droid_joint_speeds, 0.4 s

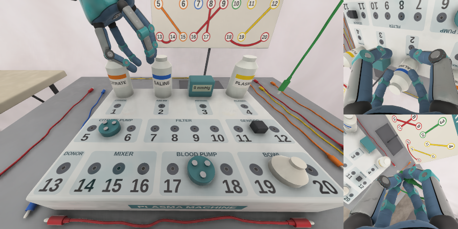R joints 151 75 -112 122 -77 66 -29, 428 -205 1260, 64 5 -77, 16 -98 8, 3, tips 0 -2 123, 13 0 122, 0 14 122, -6 0 127. L joints 85 51 -77 110 -80 59 -152, 418 62 982, -1 -44 -90, -71 64 -30, 42, tips 0 28 123, 27 0 123, 0 -27 123, -27 0 123. Torso joints 451. Base. Head 0 41. Camera 161 0 1052, 75 0 -66, 0 -100 0

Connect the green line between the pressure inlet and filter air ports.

[0.04, -0.36, 0.35, 0.09, 0.17, 0.18, -0.22, 1.00, 0.000, 0.000, 0.000, 0.000, 0.000, 0.000, 0.000, 0.000, 0.000, 0.000, 0.000, 0.000, 0.02, -0.05, 0.00, -0.02, -0.01, 0.00, 0.03, 0.67, 0.000, 0.000, 0.000, 0.000, 0.000, 0.000, 0.000, 0.000, 0.000, 0.000, 0.000, 0.000, 0.001, 0.000, 0.000, 0.000, 0.00, 0.00]
